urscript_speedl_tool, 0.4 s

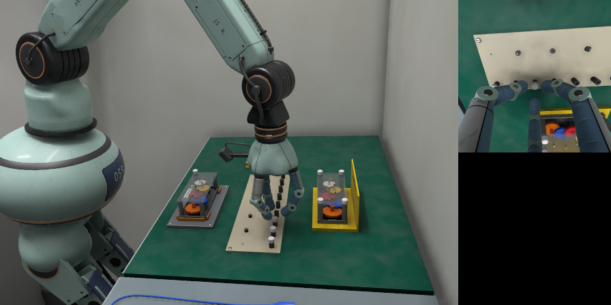R 53 431 736, 0 100 0, 70 0 72, 24, tips 0 -20 146, 17 10 147, -17 10 147. Base. Camera 475, -3 38 92, 100 8 0

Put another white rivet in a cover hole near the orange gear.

speedl(in_tool([0.000, 0.000, 0.032, 0.00, 0.00, 0.00]), a=5)
rq_move(212)
set_thumb([0.000, 0.000, 0.000])
set_index([0.000, 0.000, 0.000])
set_middle([0.000, 0.000, 0.000])
set_base([0.000, 0.000, 0.000])
